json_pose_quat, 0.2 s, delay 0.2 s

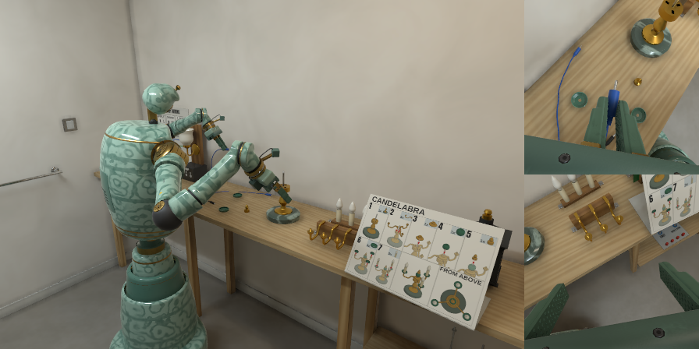R 337 -558 305, 64 1 -77, 1 -100 -1, 110. L 464 155 309, 41 -41 -82, -70 -72 0, 11. Base. Camera -261 -1467 726, 48 82 -31, 86 -51 -1
{"right": {"position": [0.337, -0.558, 0.305], "rotation": [0.005, -0.941, -0.001, -0.338], "gripper": 0.110}, "left": {"position": [0.464, 0.155, 0.309], "rotation": [0.116, 0.883, -0.357, 0.281], "gripper": 0.011}, "base": [0.000, 0.000, 0.000]}

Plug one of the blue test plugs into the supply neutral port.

{"right": {"position": [0.337, -0.556, 0.306], "rotation": [0.004, -0.941, -0.002, -0.338]}, "left": {"position": [0.464, 0.157, 0.309], "rotation": [0.118, 0.883, -0.357, 0.281], "gripper": 0.000}, "base": [-0.004, 0.056, 0.094]}
